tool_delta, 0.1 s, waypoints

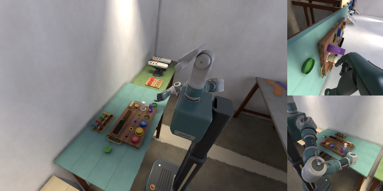R 155 854 983, -79 51 35, -40 2 -92, 45, tips 15 6 125, 15 88 125, 6 44 75, -10 40 66, -22 39 60. Base. Camera 1754, 2 64 76, 100 -3 0

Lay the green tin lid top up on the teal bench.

R539501523502493503501i500500500m500500500r500500500l500500500 B499500500
